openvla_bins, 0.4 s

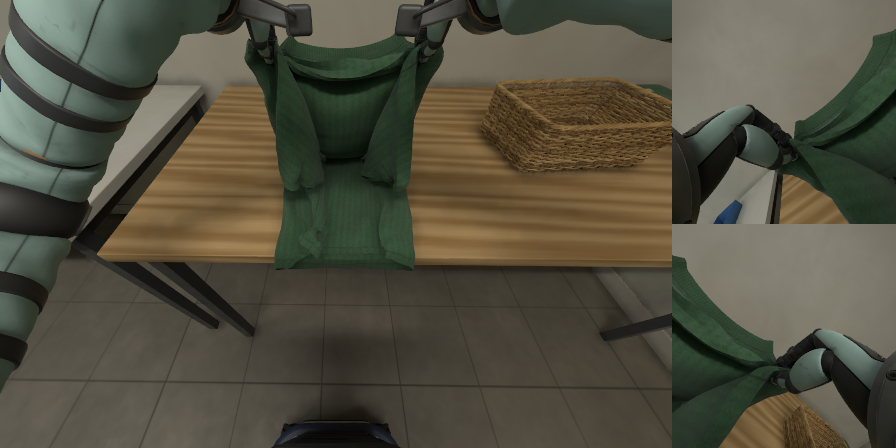R 119 -239 309, 0 11 99, 0 -99 11, 2, tips 12 30 104, 18 43 106, 4 46 105. L -92 -238 310, 0 12 99, 0 99 -12, 0, tips 13 -30 105, 18 -42 106, 3 -43 107. Base. Head 0 30. Camera 363, 0 -62 -78

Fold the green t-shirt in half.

128 129 126 128 128 128 0 128 128 128 128 128 128 128 128 128 128 129 126 128 128 128 0 128 128 128 128 128 128 128 128 128 128 128 128 128 128
